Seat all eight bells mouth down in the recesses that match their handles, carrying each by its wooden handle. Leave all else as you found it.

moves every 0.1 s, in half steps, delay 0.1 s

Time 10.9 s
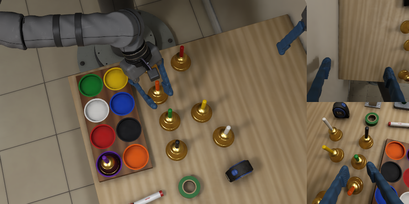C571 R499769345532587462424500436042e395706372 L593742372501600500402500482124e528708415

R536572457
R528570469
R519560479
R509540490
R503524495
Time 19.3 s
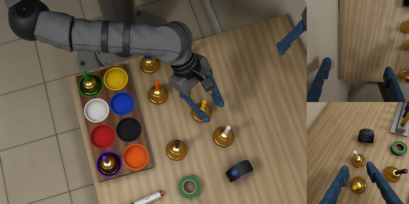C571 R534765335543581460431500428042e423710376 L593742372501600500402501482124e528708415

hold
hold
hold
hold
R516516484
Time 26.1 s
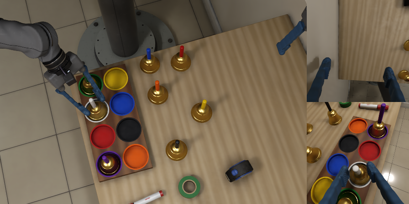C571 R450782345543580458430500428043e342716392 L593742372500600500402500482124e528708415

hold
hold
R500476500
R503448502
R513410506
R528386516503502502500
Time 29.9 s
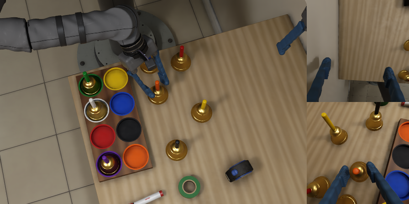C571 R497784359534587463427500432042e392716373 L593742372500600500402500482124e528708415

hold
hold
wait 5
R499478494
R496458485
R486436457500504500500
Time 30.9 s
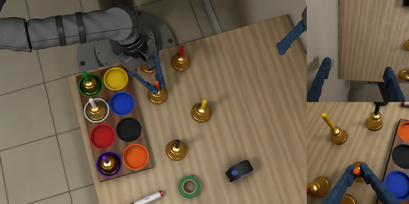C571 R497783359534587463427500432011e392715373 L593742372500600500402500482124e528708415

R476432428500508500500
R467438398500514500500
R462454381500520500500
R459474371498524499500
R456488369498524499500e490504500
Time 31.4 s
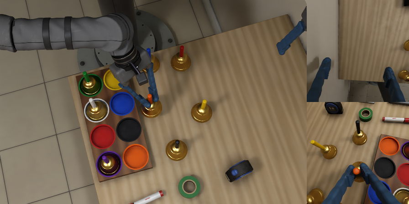C571 R491771342531587461422500438011e388708373 L593742372500600500402500482124e528708415

R456500369498524499500
R457510374497522501500
R462522388497520501500
R467528406497516501500
R475530433
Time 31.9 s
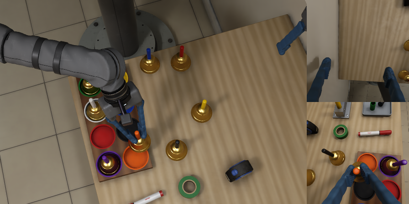C571 R483773317525587457413500451011e388710373 L593742372501600500402500482124e528708415

R486528457
R495520479
R498510492
hold
hold
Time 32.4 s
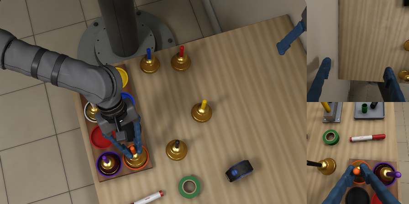C571 R480777309523586455412500453011e389713373 L593742372501600500402500482124e528708415

hold
R500510500
R500518500
R500526500
R502526501
R501520503
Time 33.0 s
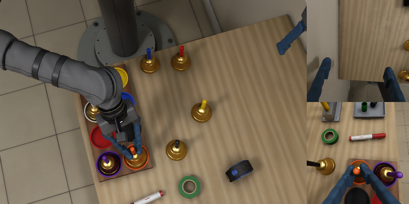C571 R480779309523586455411500453011e389714373 L593742372500600500402500482124e528708415

R500514500500500500531
hold
hold
hold
hold
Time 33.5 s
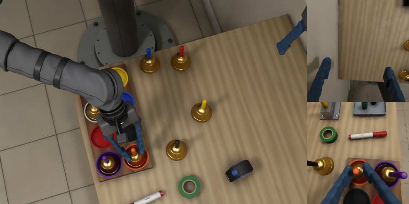C571 R480782309523586455412500453037e389715373 L593742372500600500402500482124e528708415

hold
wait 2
R500480500
R502456501
R507422504500496500500
R515404510502492501500
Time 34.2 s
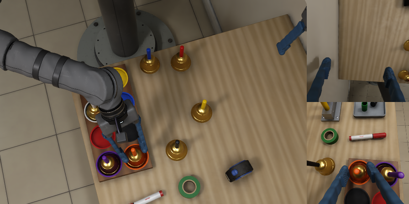C571 R480778309523586455411500453042e389714373 L593742372500600500402500482124e528708415

R541406525502488501500
R566424542502484501500e537464499
R588456555500482500500
R598482559500484500500
R590506556500486500500
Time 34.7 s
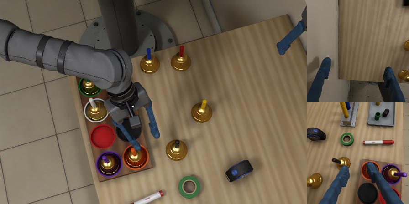C571 R491763316527587458416500445042e394705372 L593742372501600500402500482124e528708415

R577518547500490500500
R551528532
R529528517501496498500
R512522508
hold
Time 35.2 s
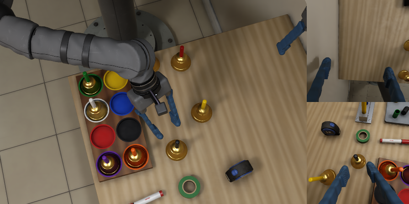C571 R503767323529587460420500441042e404707372 L593742372501600500402500482124e528708414

hold
hold
R511518483
R523538470
R534562457
R535572456
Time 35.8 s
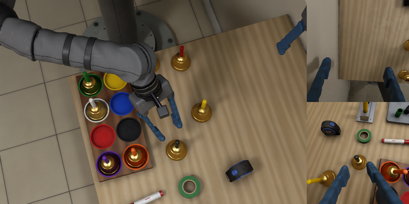C571 R505770322530587460420500440042e406709372 L593742372501600500402500482124e528708415

R526570465
R517560478
R508540488
R503522495
R501510498
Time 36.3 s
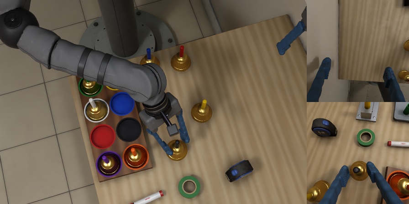C571 R510782315530587461420500440042e414717374 L593742372501600500402501482124e528708415

hold
hold
R500502500500500500460
R500500500500500500460
R500500500500500500460
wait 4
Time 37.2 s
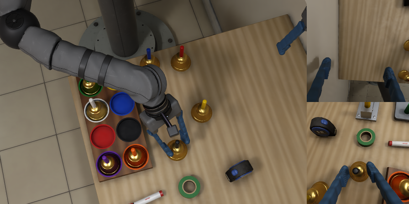C571 R510784315530587460420500440042e414718374 L593742372500600500402500482124e528708415

hold
R500500500500500500474
hold
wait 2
R492482504
R480462508
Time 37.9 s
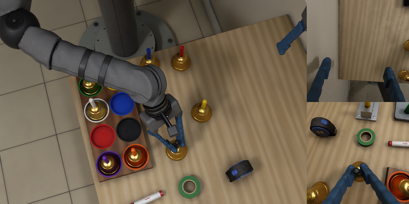C571 R510784315530587460420500440011e414718374 L593742372500600500402500482124e528708415

R454440517500498500500e440470489
R428432528500496500500
R404438539500494500500
R389450546500494500500
R383470549502492501500
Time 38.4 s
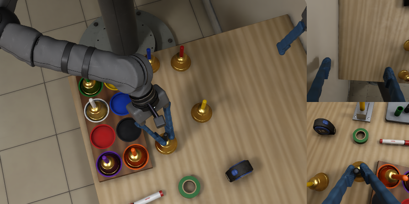C571 R500774319531586460421500439011e401712372 L593742372500600500402500482124e528708415

R383488551502492501500
R398510544
R417526538502494501500
R444536525
R467536514
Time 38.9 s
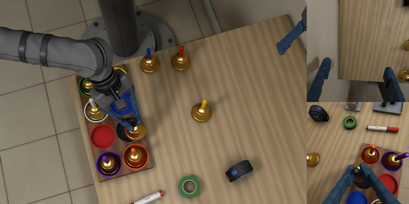C571 R479772328533586461424500435011e377710375 L593742372500600500402500482124e528708415

R485526504
hold
hold
hold
hold
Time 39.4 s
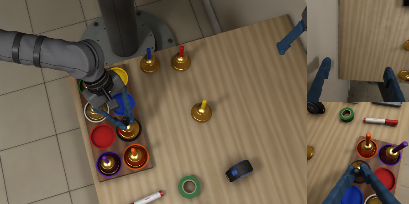C571 R475777330533587462424500435011e373712376 L593742372500600500402500482124e528708415

R499508502
R499518502
R499526502
R500526500
R500520500
R500512500500500500531
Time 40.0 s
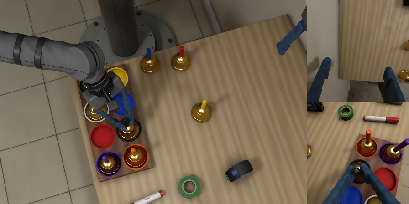C571 R474780330532587462424500435011e373714376 L593742372500600500402500482124e528708415

R500506500
hold
hold
hold
hold
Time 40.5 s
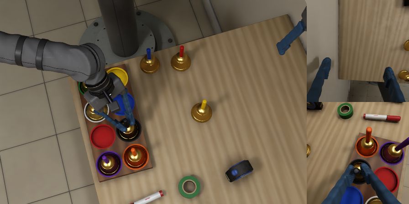C571 R475782330532587462424500435022e373715376 L593742372500600500402500482124e528708415

hold
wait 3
R500478500
R502452501
R506414502
R514392507500498500500
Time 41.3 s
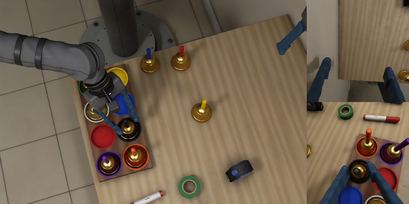C571 R475779330532587462424500435042e373713376 L593742372500600500402500482124e528708415

R541390518500496500500
R568404531500492500500e553454490
R596436543500492500500
R615464551500492500500
R623492557500492500500
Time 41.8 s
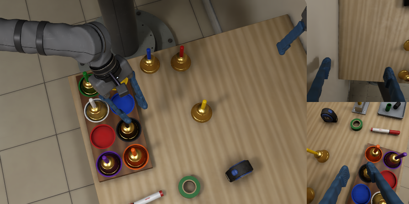C571 R484760334534586463427500432042e380703374 L593742372501600500402500482124e528708415

R627508559500492500500
R625520558500492500500
R622526556500492500500
R609530549500492500500e599522507
R592534543
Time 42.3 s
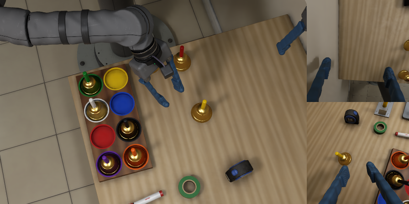C571 R509761345535587465430500428042e402702372 L593742372501600500402501482124e528708414

R562536530499496497500
R538532519
R516524508
hold
hold
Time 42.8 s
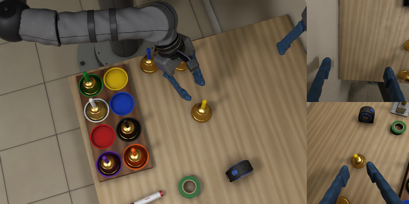C571 R522767351537587466432500426042e414707374 L593742372501600500402500482124e528708415

hold
hold
R515518488
R528536476
R541560465
R542572463
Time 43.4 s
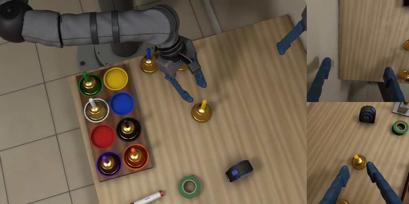C571 R524770350537586466432500426042e416709374 L593742372501600500402500482124e528708415

R532570471
R521562480
R509542490
R505524496
hold
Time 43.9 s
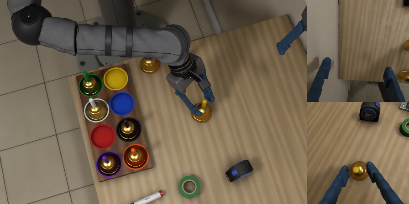C571 R529782344537587466432500426042e423717376 L593742372501600500402500482124e528708415

hold
hold
R500500500500500500460
R500500500500500500460
R500500500500500500460
hold
